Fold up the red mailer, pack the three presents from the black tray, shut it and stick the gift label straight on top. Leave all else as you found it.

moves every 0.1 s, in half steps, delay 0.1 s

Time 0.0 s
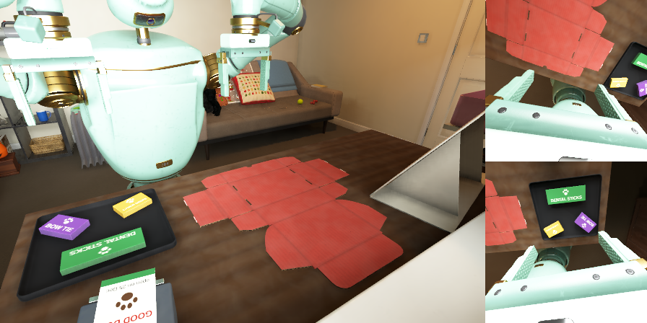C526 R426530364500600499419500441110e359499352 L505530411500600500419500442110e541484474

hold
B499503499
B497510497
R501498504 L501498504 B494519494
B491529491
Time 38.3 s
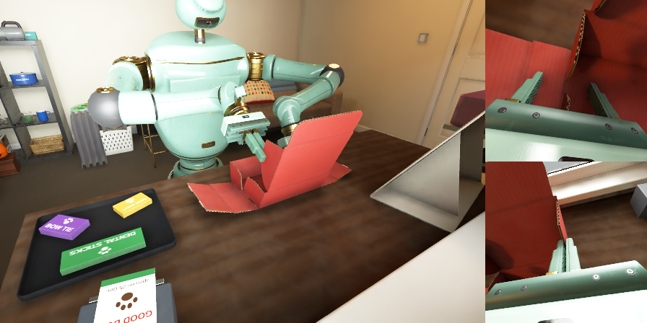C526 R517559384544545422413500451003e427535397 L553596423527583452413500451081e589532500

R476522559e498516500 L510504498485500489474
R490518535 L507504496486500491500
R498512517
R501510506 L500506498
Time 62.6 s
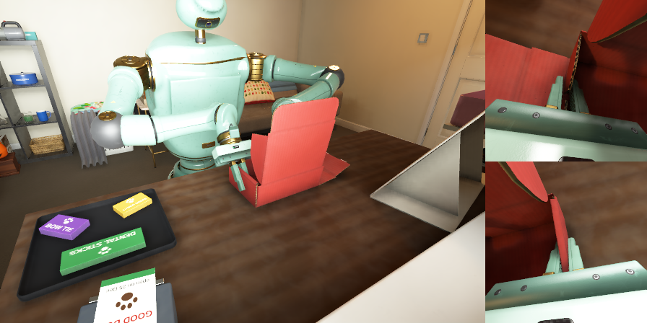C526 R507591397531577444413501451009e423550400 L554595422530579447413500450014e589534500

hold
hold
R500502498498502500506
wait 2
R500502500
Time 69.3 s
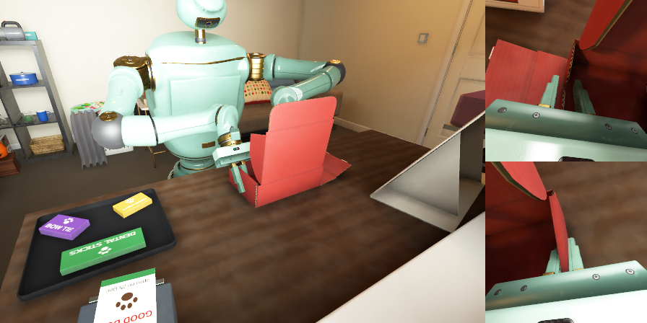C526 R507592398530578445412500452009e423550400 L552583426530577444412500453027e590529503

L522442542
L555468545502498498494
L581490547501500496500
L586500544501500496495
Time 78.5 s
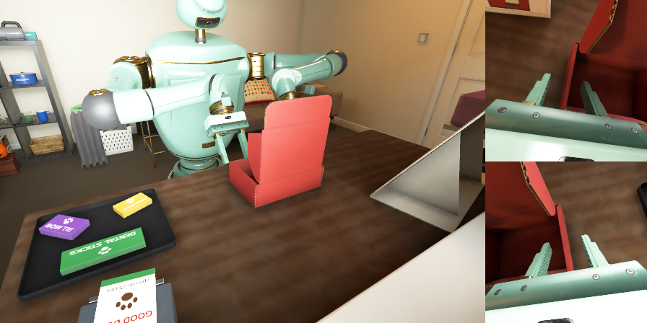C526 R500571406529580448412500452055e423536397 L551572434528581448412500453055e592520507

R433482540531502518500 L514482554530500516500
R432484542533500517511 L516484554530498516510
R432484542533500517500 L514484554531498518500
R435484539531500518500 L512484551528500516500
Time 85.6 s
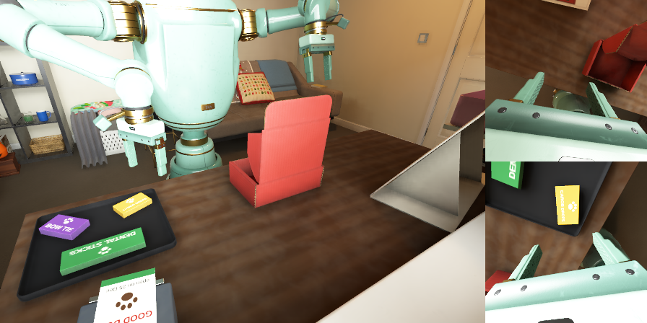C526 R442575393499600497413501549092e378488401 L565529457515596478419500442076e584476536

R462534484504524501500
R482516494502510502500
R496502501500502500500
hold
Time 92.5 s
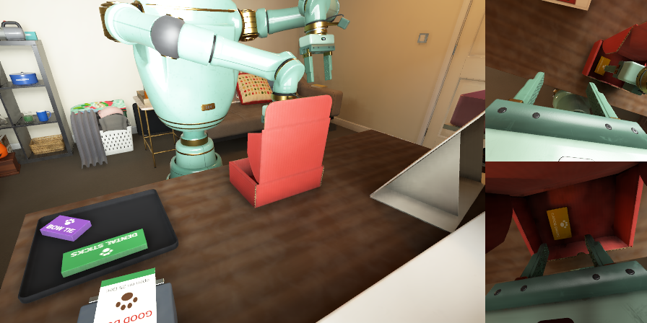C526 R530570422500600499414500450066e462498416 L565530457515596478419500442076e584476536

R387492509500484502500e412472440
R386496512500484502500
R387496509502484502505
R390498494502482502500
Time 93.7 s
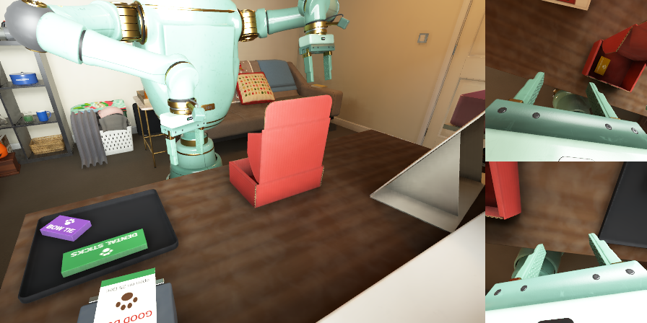C526 R465572406500600500438500422078e400493395 L565529457515596478419500442076e584476536

R406514446500484502504
R407512445500484502500
R407512445500482500503
R406512446500482500500
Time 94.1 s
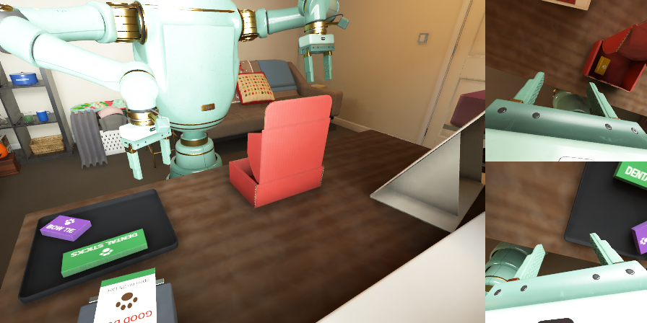C526 R444575393500600500448501414085e379494401 L565529457515596478419500442076e584476536

R405510444498482502500
R406512446498484502500
R407512445500484500504
R405512444500482500500
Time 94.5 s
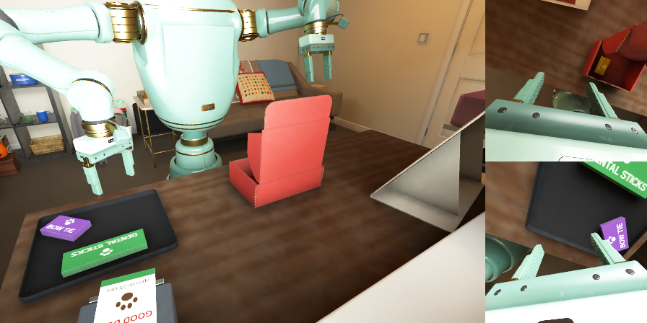C526 R424578381500600500460500408089e365494408 L565529457515596478419500442076e584476536

R405510444500482500503
R406512446498482500500
R415510450498484500500
R445506467498490500500
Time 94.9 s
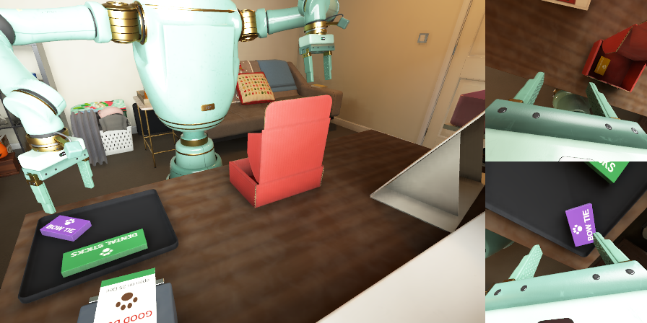C526 R404581369500600500472500404092e358493414 L565529457515596478419500442076e584476536

hold
hold
R500498502
R503504497500500500484
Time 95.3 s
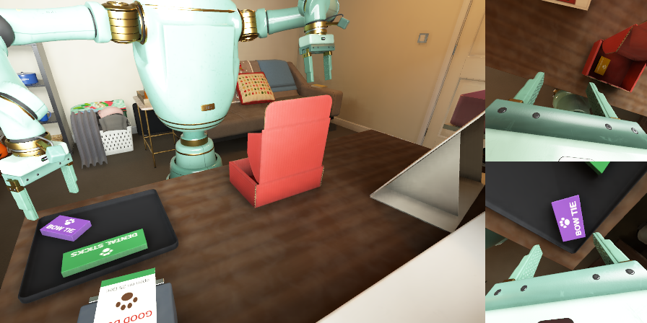C526 R400581366500600500475500403092e357493415 L565529457516596478419500442076e584476536

R520530481500498500500e536506469
R536558467e558518456
R528560471
R510550491500498502500
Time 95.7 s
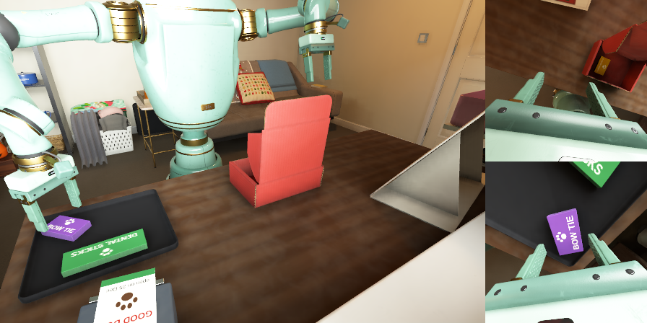C526 R405589362500600500476500403076e363495410 L565529457516596478419500442076e584476536

R500526500
hold
hold
R500500502498500498467
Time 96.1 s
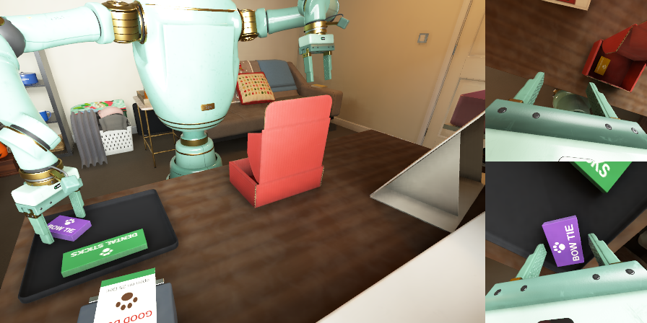C526 R405594361499600500477500403076e367498408 L565529457516596478419500442076e584476536

hold
R498500500500500500500
hold
R500498500
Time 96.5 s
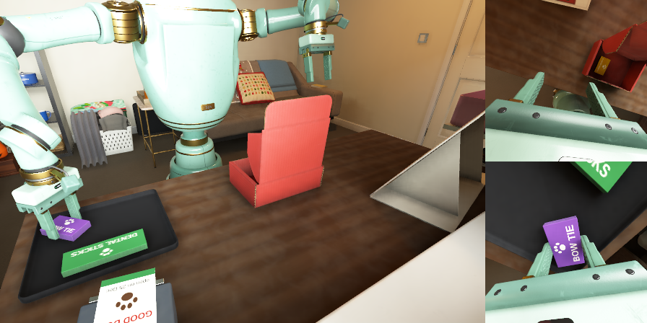C526 R405594362500600500477500403051e367498408 L565529457516596478419500442076e584476536

hold
R500500500500502500490
hold
R500498500500500500500
hold
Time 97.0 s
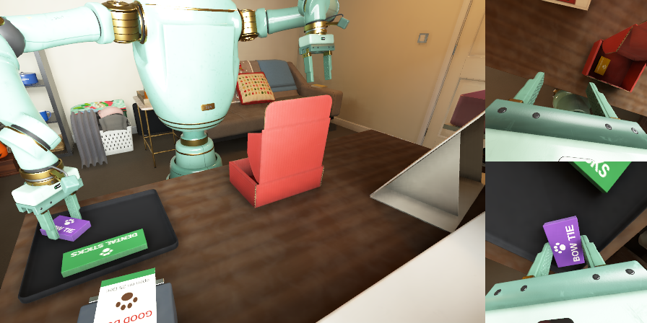C526 R405594361500600500476500403050e367498408 L565529457516596478419500442076e584476536

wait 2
R503456503
R508414506500502500500
R532412523500506500500
R559434542502510500500
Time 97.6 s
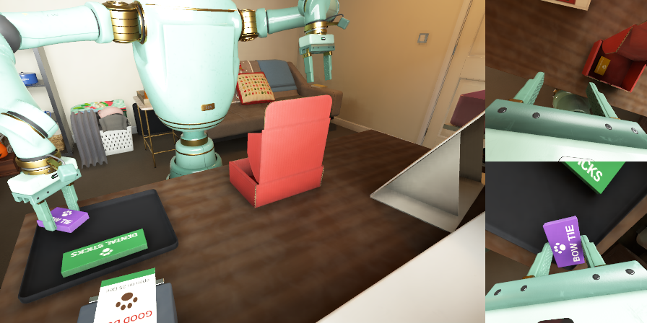C526 R406586362500600499476499403050e364495410 L565529457516596478419500442076e584476536

R578462552502514500500
R585482557500516500500
R588490562500516500500e533494476
R588490562502516500500
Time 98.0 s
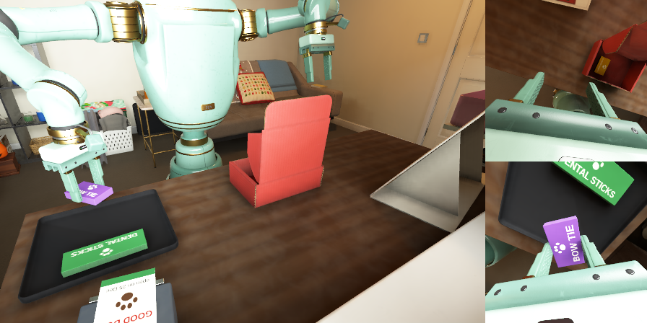C526 R421576372500600499467499406050e364493409 L565529457516596478419500442076e584476536

R588488560502518500500
R588488562500518500500
R588490562500516500500
R588490562500516500500
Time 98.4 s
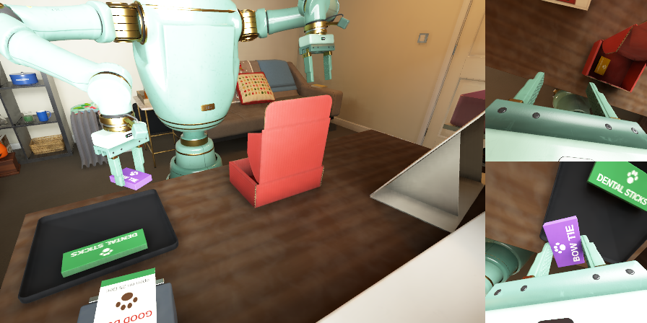C526 R439574385499600500455499411050e374492403 L565529457516596478419500442076e584476536

R588490560500516498500
R588490560500518498500
R588490562502518500500
R588490562502516500500
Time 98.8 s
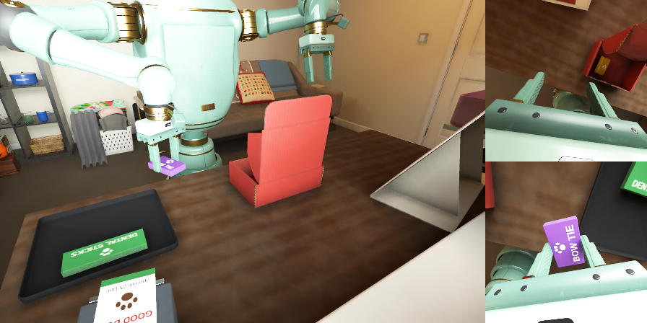C526 R458572398500600499444499417050e390493397 L565529457516596478419500442076e584476536

R588490560500516498500e596490490
R588490560500516498500
R588488560500518498500
R587490558500518500500
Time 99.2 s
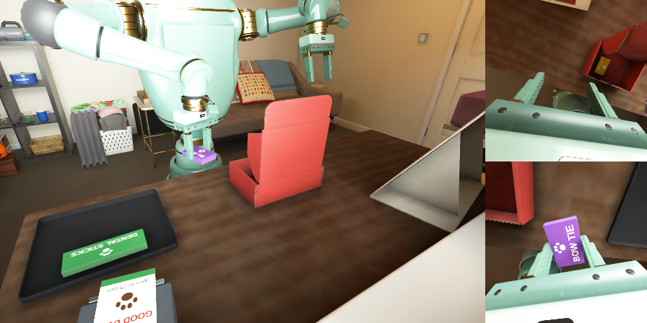C526 R477570411500600500434499425050e411491395 L565529457516596478419500442076e584476536

R594492544500520500500
R598496527500522498500
R600502498500524498500
R599508473500526498500
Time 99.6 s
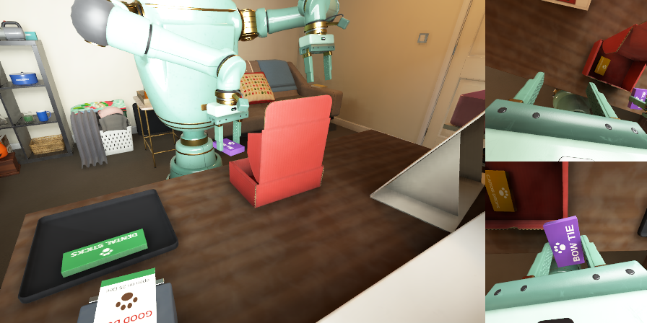C526 R497569421499600500423499436050e433490398 L565529457516596478419500442076e584476536

R595510458500526498500
R588510453499524496500
R553506470497514497500
R518500488498506498500
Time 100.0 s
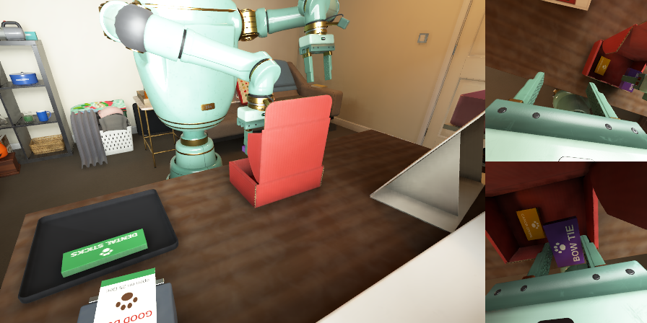C526 R517571414499600501413500451050e449494406 L565529457516596478419500442076e584476536

hold
hold
R500500498
hold
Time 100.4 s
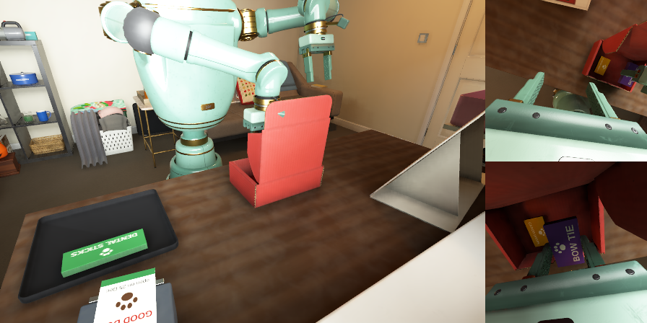C526 R520571413500600500412500453050e451495407 L565529457516596478419500442076e584476536

R500522498
R501564494
R501594494
R499598496
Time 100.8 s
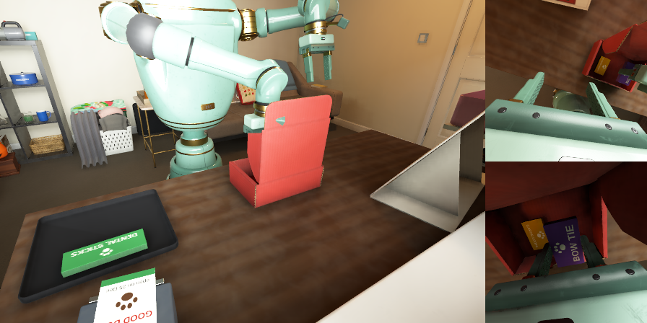C526 R520577412499600500412499453050e452499408 L565529457516596478419500442076e584476536

R498578498
R498550500
R498524500500498498513
hold
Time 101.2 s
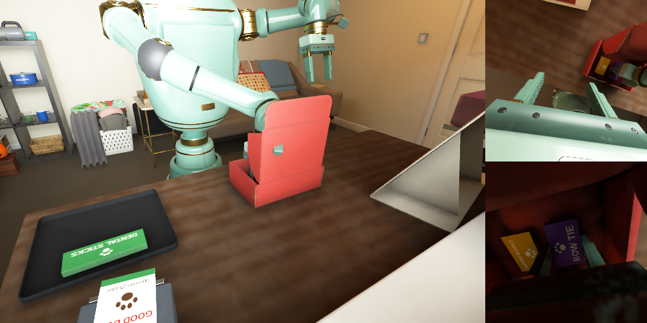C526 R520594411499600500412500453050e454510412 L565529457516596478419500442076e584476536

hold
hold
R500498500
hold
hold
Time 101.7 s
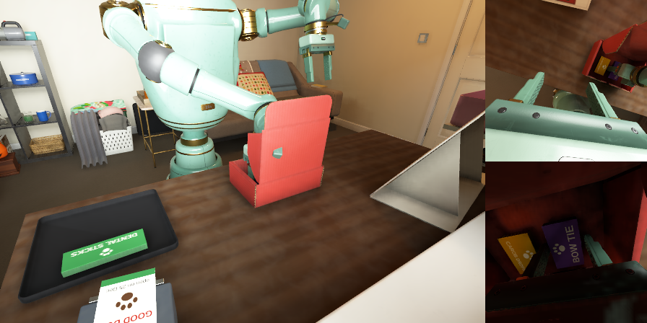C526 R520595411500600500412500453063e454511412 L565529457516596478419500442076e584476536

R500456502
R500410502e489438472
R498390500
R491398504500498500503
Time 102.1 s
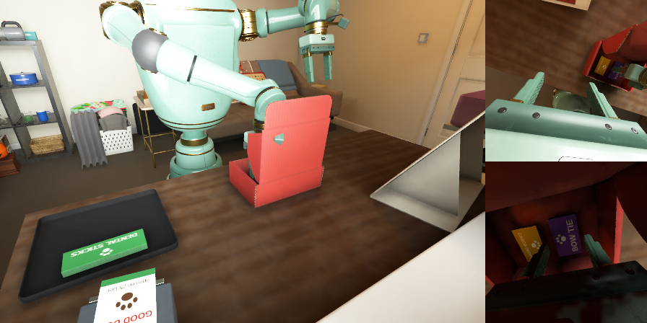C526 R520583411500600500412500453063e452505410 L565529457515596478419500442076e584476536

R467424518500486502500
R442452532500472502503
R425476540500466502500
R421490539502464502500
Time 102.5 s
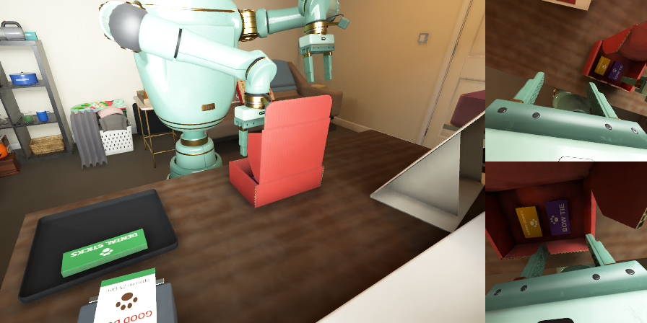C526 R512569416501600499419500441068e445493403 L565529457515596478419500442076e584476536

R419496531502462502500
R421500514500462502505
R422504481500464502500
R423510450502464502500
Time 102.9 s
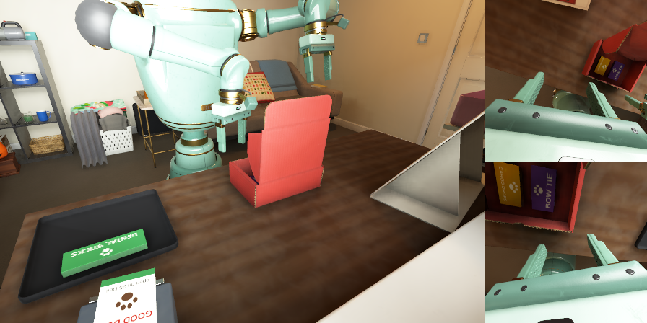C526 R495569420500600499438500422073e432492398 L565529457515596478419500442076e584476536

R424514429502464502500
R427514424500466502505
R431512421500466500500
R431512421500466500500
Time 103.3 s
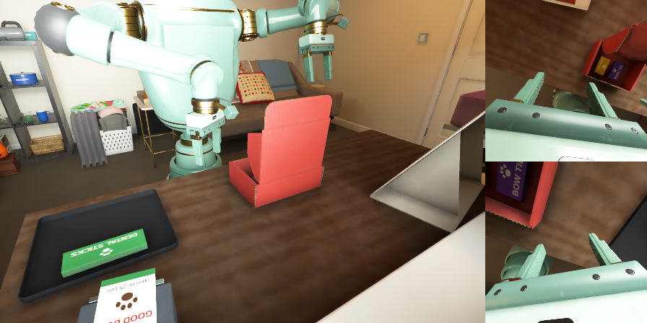C526 R480571405500600500460500408078e413494395 L565529457515596478419500442076e584476536

R429514422500466500500
R431512421500466500504
R429512422498466500500
R431512423498466500503
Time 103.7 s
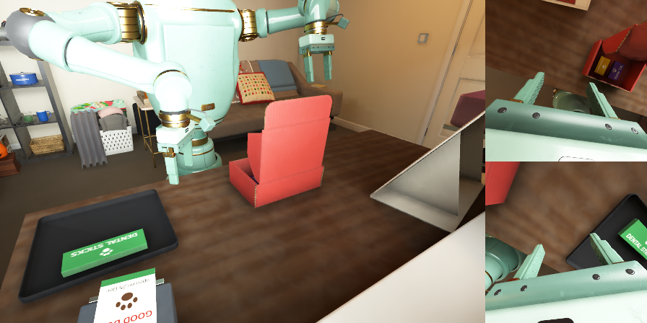C526 R465574388501600501485501401082e398497396 L565529457515596478419500442076e584476536

R429514422500464502500
R431512421500466500500
R431512421498466500500
R431512421498466500504e479502507
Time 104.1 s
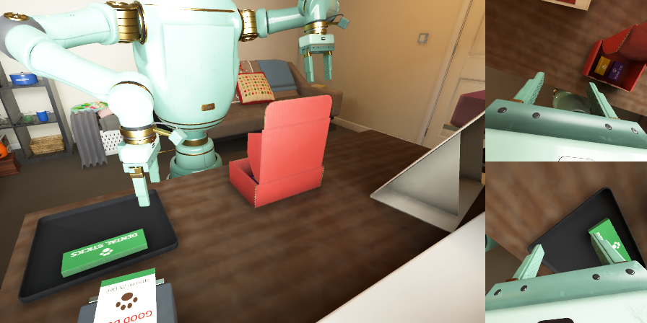C526 R450577370500600500510500401085e388498398 L565529457515596478419500442076e584476536

R431512423500466500500e487502505
R431512421500466500503e495508503
R431512421498464500500e500512502
R436512428498468500500
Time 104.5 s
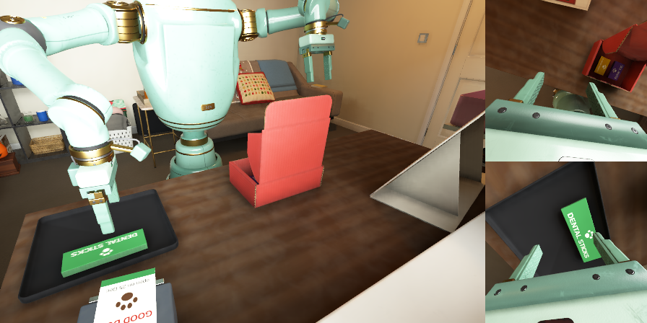C526 R435580354500600501535501406092e385500399 L565529457516596478419500442076e584476536

R461506454498480500500
R488502484
hold
hold
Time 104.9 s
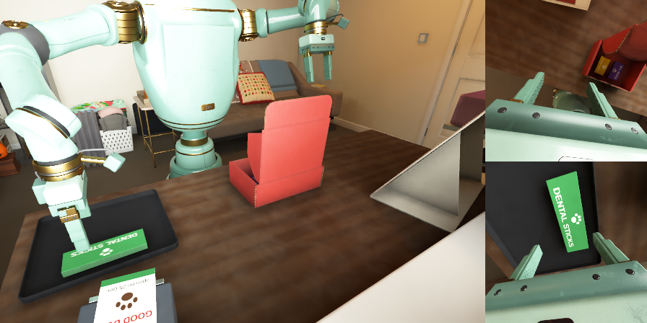C526 R428582345500600500546500411092e386502399 L565529457516596478419500442076e584476536

R500498502
hold
R516514498500498500484
R542544495500496498500
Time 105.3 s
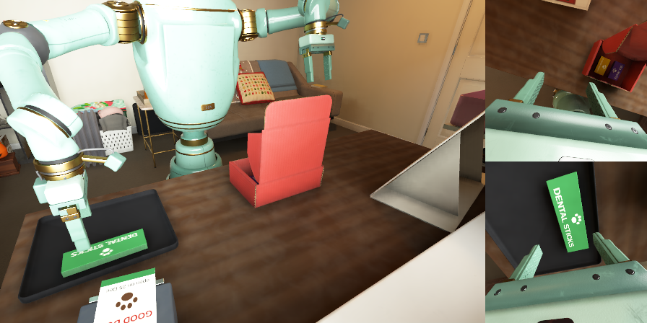C526 R429582345500600500546500411092e386502399 L565529457516596478419500442076e584476536

R548562495
R526556498500498500500
R506538501
R498516500498500500500
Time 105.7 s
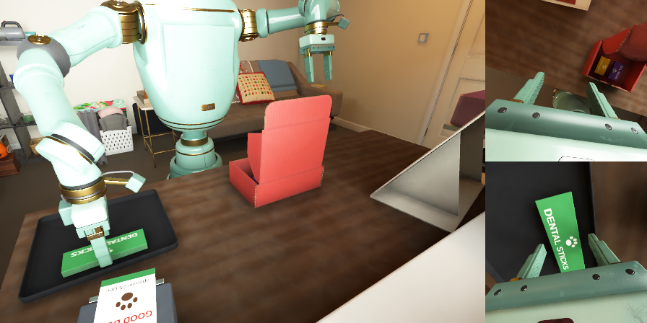C526 R436593345500600501548501412076e396508398 L565530457516596478419500442076e584476536

hold
hold
R500500500500500500467
hold
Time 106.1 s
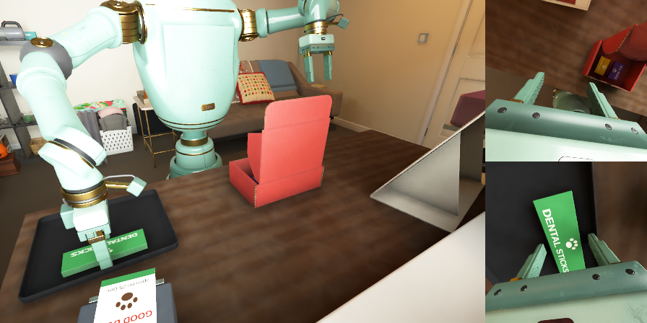C526 R436594345500600500548500412076e397510399 L565529457516596478419500442076e584476536

hold
hold
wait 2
R501454504500500500490
R507410511
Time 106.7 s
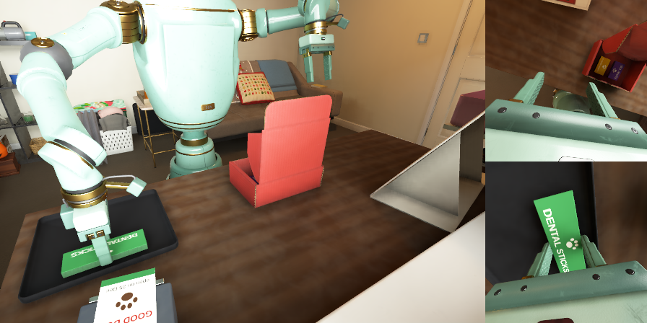C526 R436594345500600500548500412051e397510399 L565529457516596478419500442076e584476536

R524406533e460444497
R545434562
R561462578
R567480585
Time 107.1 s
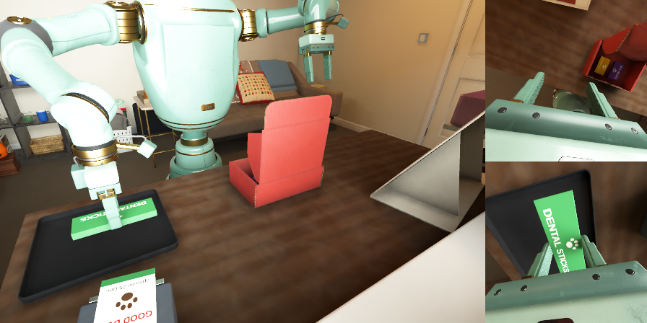C526 R443577353500600499548499412051e390500398 L565529457516596478419500442076e584476536

R570486591
R568486591
R568486591
R568488591e537490492
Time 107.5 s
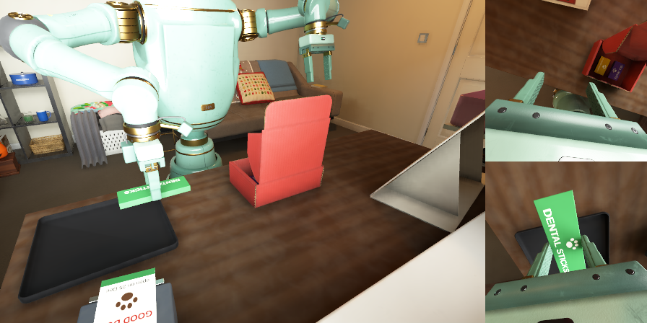C526 R457574372500600499548499412051e391498397 L565529457516596478419500442076e584476536

R570488593e545486490
R570486591e554494492
R569486589500502500500e558498493
R568488589e565496496 L500504498
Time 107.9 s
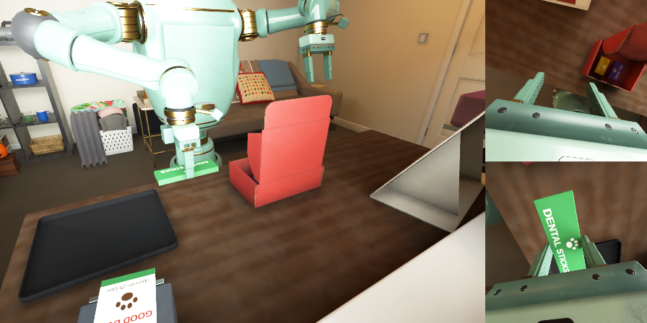C526 R472572392500600499548500412051e400497396 L565529457516596478419500442076e584476536

R568490589e569496499 L501536485502504508500
R569488587e574494502 L504568472501508514503
R571488586e581494506 L507586466500510518500
R576488581 L508586463498510519500
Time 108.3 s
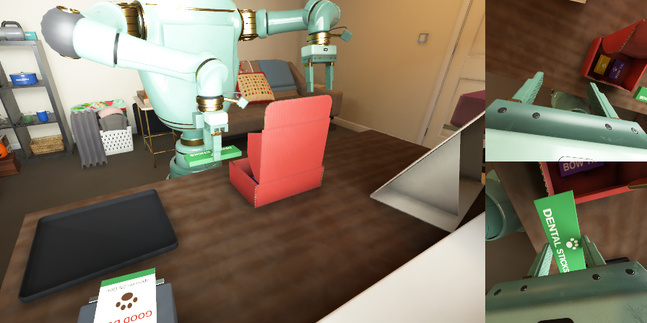C526 R486570410500600499547499412051e416496395 L565539453508597479417495445079e585480534

R587492558 L506584462498510519500
R599500531 L506586462500510518504
R605504503 L506586464500510518500
R609506483 L506586464498510519500
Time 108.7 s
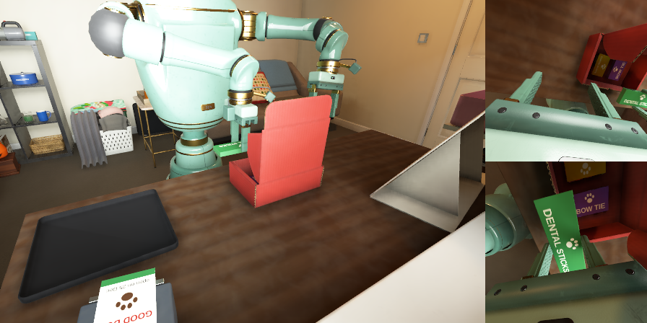C526 R506569421499600500547500412051e436496400 L566558445492598480414483451083e584492528

R609508475 L506584464498510519500
R603508474 L506578464498508517500
R563504481 L503550477498504511500
R521502491 L501518494498502502503
